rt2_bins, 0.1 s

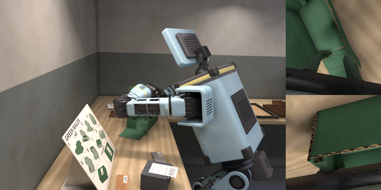R 601 -159 23, 50 13 -85, -28 96 -2, 9. L 476 46 106, 33 -14 -93, -85 38 -36, 55. Base. Camera -368 1242 631, 56 -79 -25, -81 -59 3

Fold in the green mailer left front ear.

0 128 128 128 128 128 128 255 115 130 128 124 138 146 82 128 128 128
